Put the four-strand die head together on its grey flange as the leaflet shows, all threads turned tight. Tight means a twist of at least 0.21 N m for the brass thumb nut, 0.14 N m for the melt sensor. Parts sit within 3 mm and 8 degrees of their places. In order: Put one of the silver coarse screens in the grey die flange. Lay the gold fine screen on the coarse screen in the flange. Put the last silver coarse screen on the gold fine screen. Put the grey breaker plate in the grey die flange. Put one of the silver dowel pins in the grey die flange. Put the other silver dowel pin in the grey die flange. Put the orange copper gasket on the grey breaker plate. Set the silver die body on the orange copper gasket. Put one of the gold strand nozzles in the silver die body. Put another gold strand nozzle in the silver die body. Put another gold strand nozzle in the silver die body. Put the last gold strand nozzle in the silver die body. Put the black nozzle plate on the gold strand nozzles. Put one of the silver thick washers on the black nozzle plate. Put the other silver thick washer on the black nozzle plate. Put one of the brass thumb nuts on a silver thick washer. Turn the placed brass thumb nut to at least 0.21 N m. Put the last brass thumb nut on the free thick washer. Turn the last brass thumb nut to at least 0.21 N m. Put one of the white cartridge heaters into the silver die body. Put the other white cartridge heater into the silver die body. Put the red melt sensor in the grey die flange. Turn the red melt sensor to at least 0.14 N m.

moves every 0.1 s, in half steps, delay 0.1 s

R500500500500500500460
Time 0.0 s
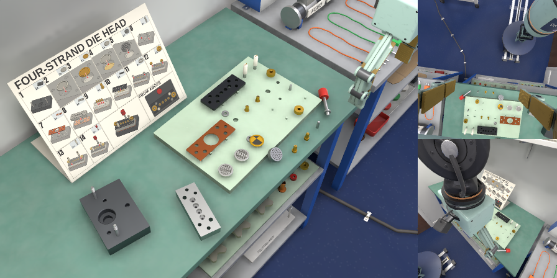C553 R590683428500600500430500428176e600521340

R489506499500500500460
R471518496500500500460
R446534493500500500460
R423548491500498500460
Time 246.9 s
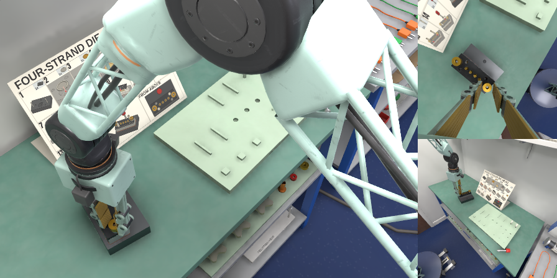C553 R445736372500600500594500466035e507558334

R500500500500414500500
R500500500500414500500
R500500500500414500500
R500500500500420500500
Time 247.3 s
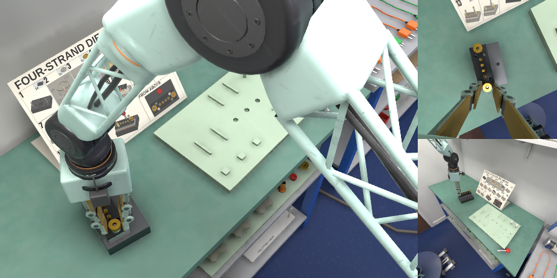C553 R445736372500600500596500528035e506558334

R500500500500448500500
hold
R500500500500498500500
R500500500500500500465
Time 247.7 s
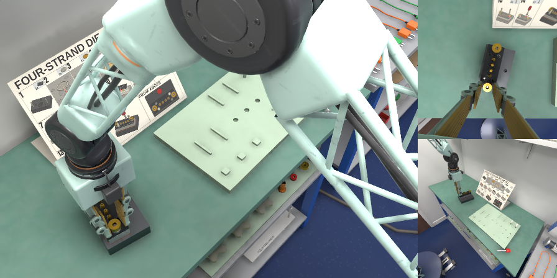C553 R445736372500600500578500562035e506558334

hold
hold
hold
R500500500500506500500
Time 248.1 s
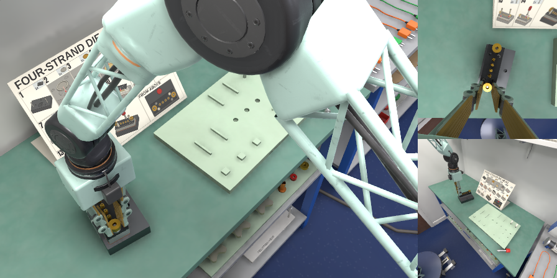C553 R445736372500600500578500562027e506558334

R500500500500536500500
R500500500500568500500
R500500500500584500500
R500500500500586500500
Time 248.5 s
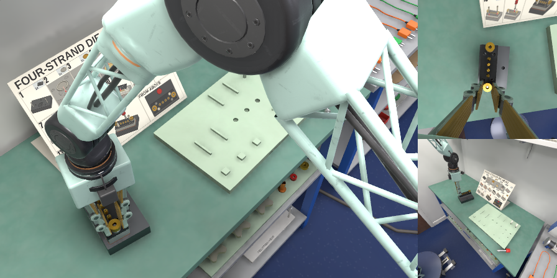C553 R445736372500600500591500541027e506558334

R500500500500586500500
R500500500500586500500
R500500500500586500500
R502500501500586500500
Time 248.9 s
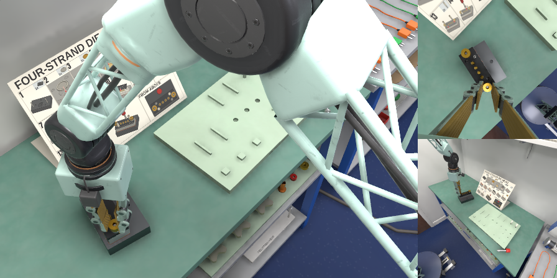C553 R445736372500600500598500480027e506558334

R502500501502586501500
R502500501502586501500
R502500501500586500500
R502500501499586502500
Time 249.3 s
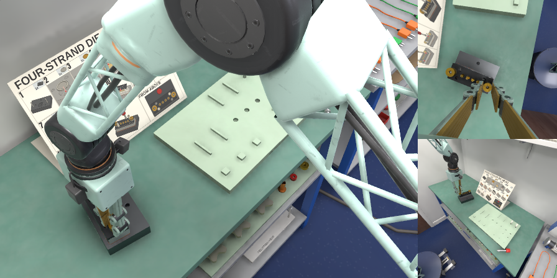C553 R444736372500600501568500427027e506558334

R502500501500586500500
R502500501501586498500
R502500501501586498500
R503500499499586502500
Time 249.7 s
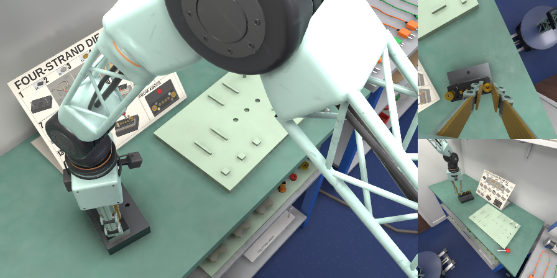C553 R444736372500600501513501401027e506558334

R503500499499588502500
R502500501498588499500
R503500499499586497500
R503500499500586500500
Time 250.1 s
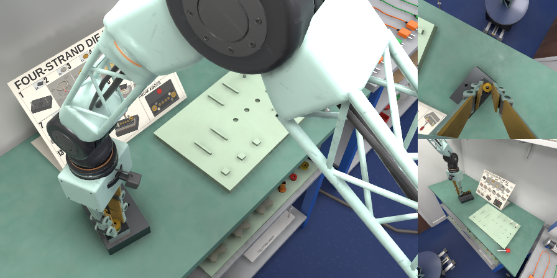C553 R445736372500600500452500412027e507558334

R501500498501586503500
R501500498498586499500
R501500498496586498500
R501500498497588501500
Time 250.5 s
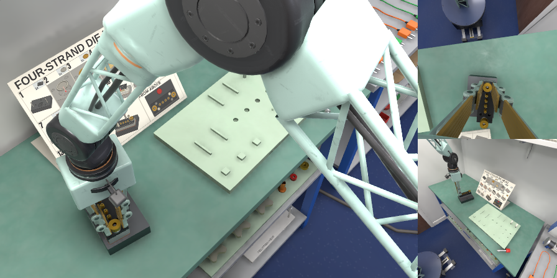C553 R445736372500600501410500457027e506558334

R501500498502586501500
R501500498500586500500
R501500498497586501500
R501500498497588501500
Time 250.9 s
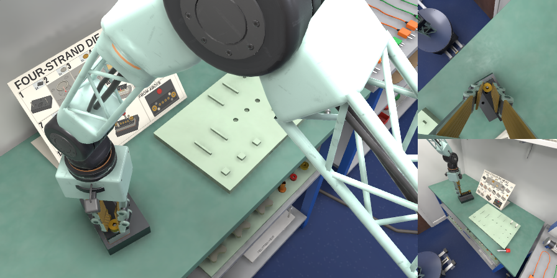C553 R445736372500600501402500517027e506558333

R500500500500588500500
R500500500500586500500
R500500500499586502500
R501500498499586502500
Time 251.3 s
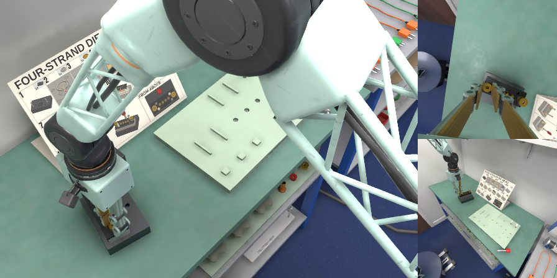C553 R445736372500600501431500572026e506558334

R500500500500586500500
R500500500500586500500
R500500500500588500500
R500500500500586500500
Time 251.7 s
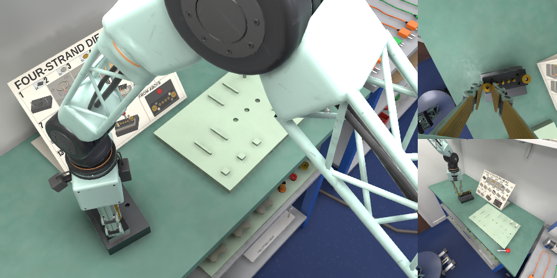C553 R445736372500600500486500599026e506558334

R500500500500564500500
R500500500500532500500
R500500500500508500500
hold
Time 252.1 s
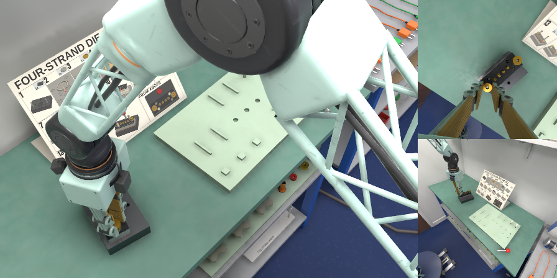C553 R445736372500600500531500595026e506558334

R500500500500498500510
R500500500500500500508
hold
hold
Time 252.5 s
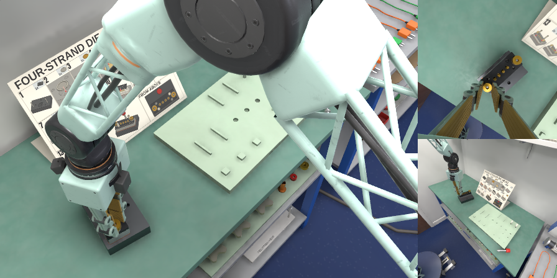C553 R445736372500600500531500595032e506558334

hold
R500500500500478500500
R500500500500444500500
R500500500500422500500
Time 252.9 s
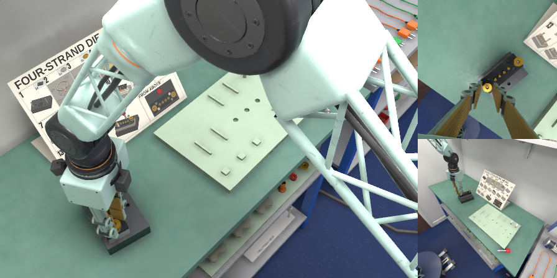C553 R445736372500600500521500598035e506558334

R500500500500416500500
R500500500500416500500
R500500500500414500500
R500500500500416500500
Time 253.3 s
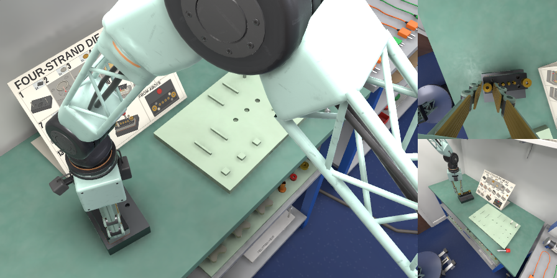C553 R445736372500600500461500592035e506558334

R500500500500416500500
R500500500500416500500
R500500500500414500500
R500500500500414500500
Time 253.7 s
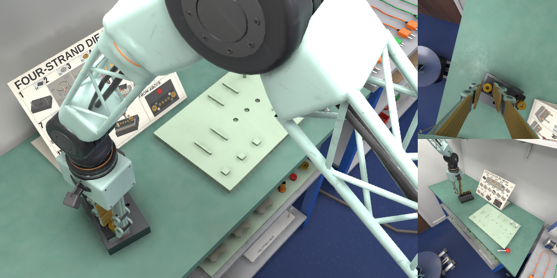C553 R445736372500600500415500553035e506558334

R500500500500416500500
R500500500500416500500
R500500500501416498500
R500500500501416498500
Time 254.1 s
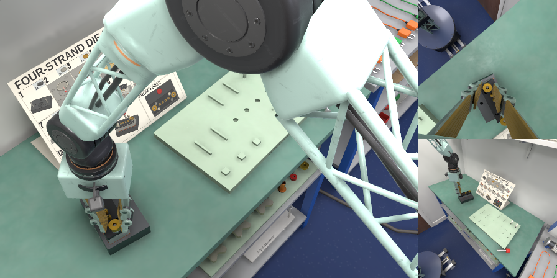C553 R445736372500600500400500494035e507558334

R500500500500416500500
R500500500500414500500
R500500500500414500500
R498500499500416500500
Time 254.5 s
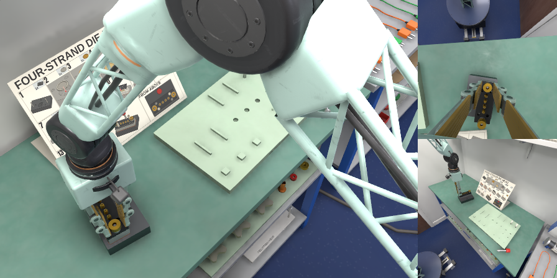C553 R445736372500600500422500438035e506558334

R500500500500416500500
R500500500500416500500
R500500500500416500500
R500500500500416500500
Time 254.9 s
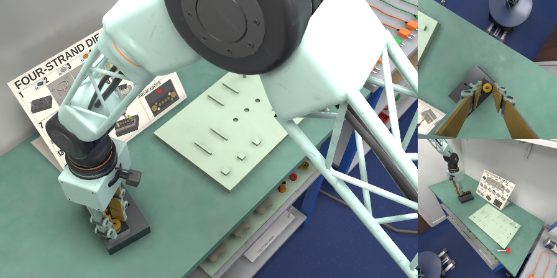C553 R445736372500600500472500404035e506558334

R500500500500416500500
R500500500500416500500
R500500500500416500500
R500500500500416500500
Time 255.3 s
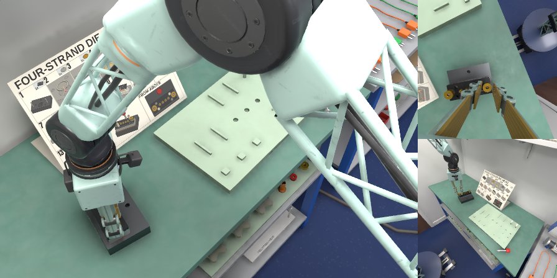C553 R445736372500600500532500405035e506558334

R500500500500414500500
R500500500502414501500
R500500500502416501500
R500500500500416500500
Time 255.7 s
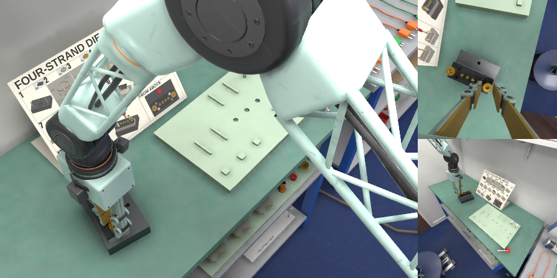C553 R445736372500600500581500441035e506558334

R500500500501416498500
R500500500500416500500
R501498498500416500500
R502500501500416500500
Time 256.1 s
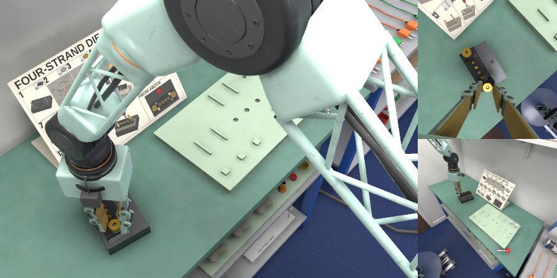C553 R445736372500600500600500498035e506558334

R500500500500416500500
R500500500500416500500
R500500500500418500500
R500500500500442500500
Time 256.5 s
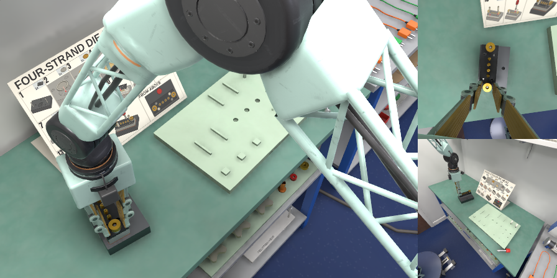C553 R445736372500600500583500555035e506558334

hold
R500500500500496500500
R500500500500502500465
hold
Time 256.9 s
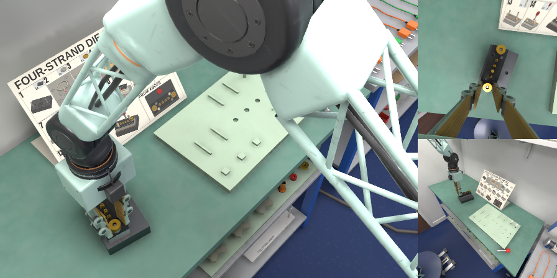C553 R445736372500600500571500570035e507558334

hold
hold
R500500500500502500500
R500500500500526500500
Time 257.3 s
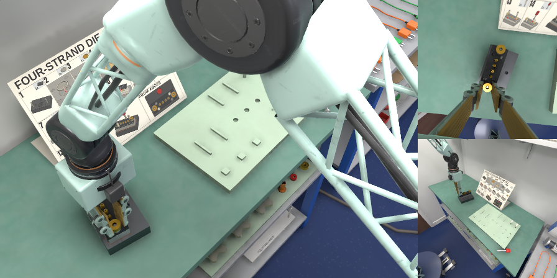C553 R445736372500600500572500570027e506558334

R500500500500560500500
R500500500500580500500
R500500500500584500500
R500500500500584500500
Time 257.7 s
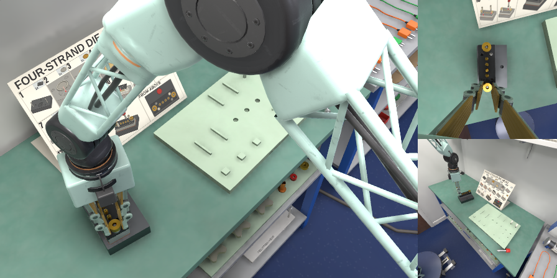C553 R445736372500600500594500534027e506558334

R500500500500584500500
R500500500500584500500
R500500500500584500500
R500500500500584500500
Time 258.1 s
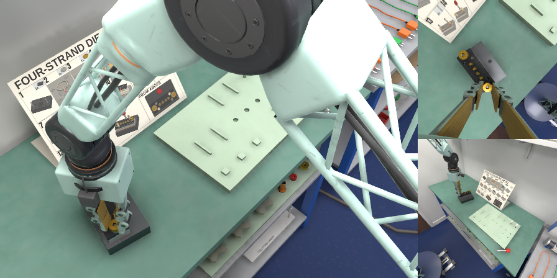C553 R445736372500600500596500474027e506558334

R502500501500584500500
R502500501500584500500
R502500501500582500500
R502500501500584500500
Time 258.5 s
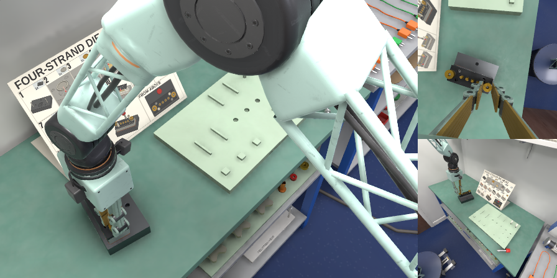C553 R445736372500600500564500423027e506558334

R502500501500584500500
R502500501500584500500
R502500501500584500500
R503500499500584500500
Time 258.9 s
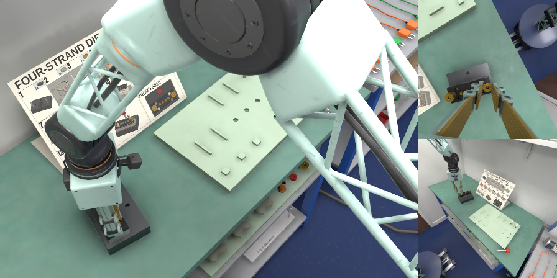C553 R444736372500600500509500400027e506558334

R503500499500584500500
R503500499500584500500
R503500499500584500500
R503500499500584500500
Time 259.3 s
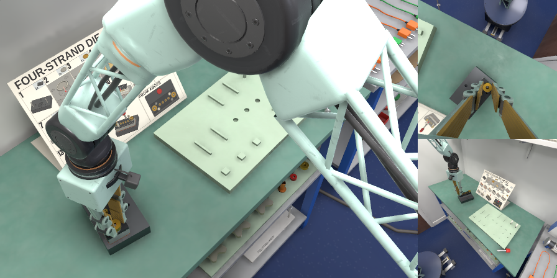C553 R445736372500600500451500413027e506558334

R501500498500584500500
R501500498498584499500
R501500498498584499500
R501500498500582500500
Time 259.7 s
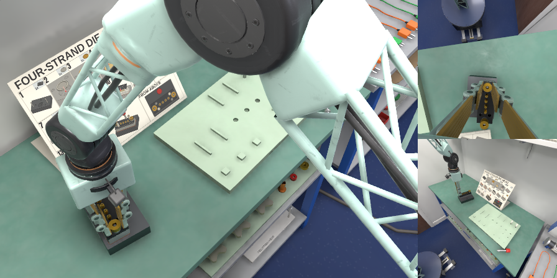C553 R445736372500600500410500457027e506558334

R501500498500582500500
R501500498500584500500
R501500498497584501500
R501500498499584502500
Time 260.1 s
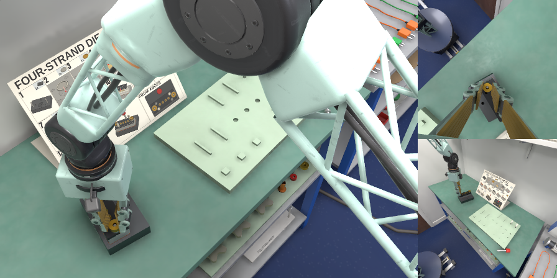C553 R445736372500600501401500516027e506558334

R500500500499584502500
R500500500500586500500
R500500500498586499500
R500500500500586500500
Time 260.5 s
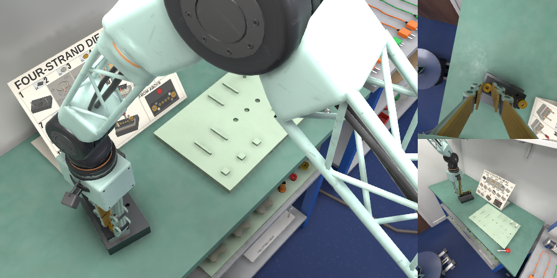C553 R445736372500600500427500569027e506558334

R500500500500582500500
R501500498501560503500
R500500500500538500500
R500500500500526500500
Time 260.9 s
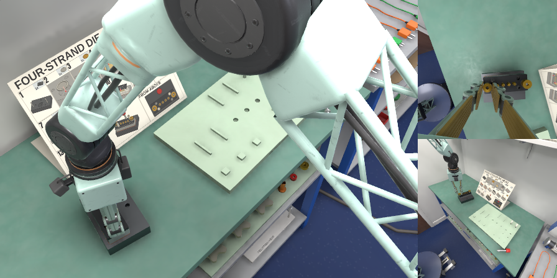C553 R445736372499600501468499595027e506558334

R500500500498524499500
R500500500500522500500
R500500500500522500500
R500500500500522500500
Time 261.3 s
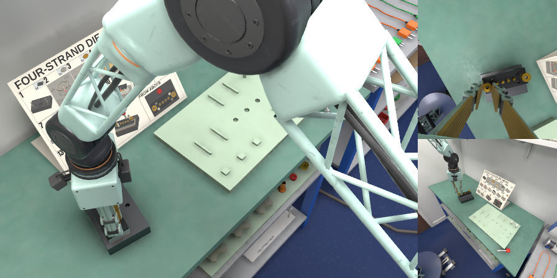C553 R445736372500600500484500599027e506558334

R500500500500524500500
R500500500500524500500
R500500500500524500500
R500498500500522500500
